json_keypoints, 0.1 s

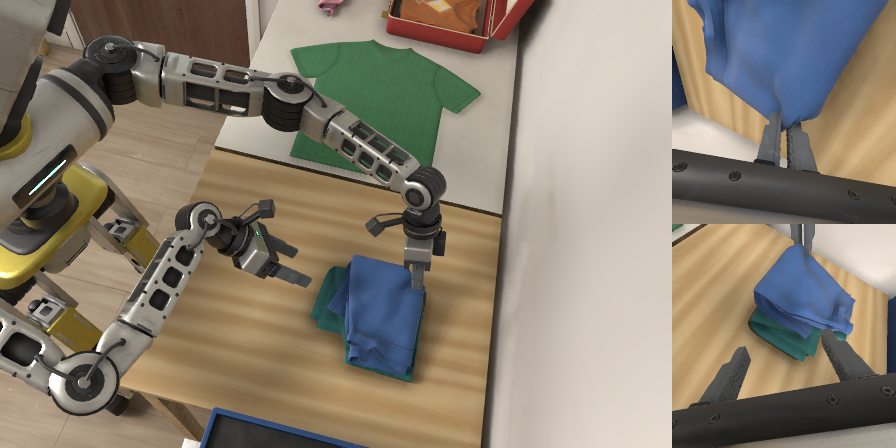R 459 158 924, 71 34 -62, 67 -60 44, 81. L 665 264 896, 30 -30 -91, -23 90 -37, 8. Base. Camera 676 -217 1836, -19 47 -86, 87 49 8
{"right": {"points": [374.0, 117.3, 998.3, 424.9, 187.8, 901.5, 492.5, 127.9, 945.7]}, "left": {"points": [629.5, 300.3, 1004.5, 662.1, 277.0, 890.5, 668.6, 251.5, 901.1]}, "base": [0.0, 0.0, 0.000]}

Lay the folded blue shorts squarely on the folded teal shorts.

{"right": {"points": [384.7, 148.6, 975.9, 440.1, 213.7, 878.8, 505.0, 165.4, 931.6]}, "left": {"points": [629.5, 300.7, 1004.1, 662.1, 276.8, 890.3, 668.5, 252.2, 900.6]}, "base": [0.2, 0.0, 0.000]}
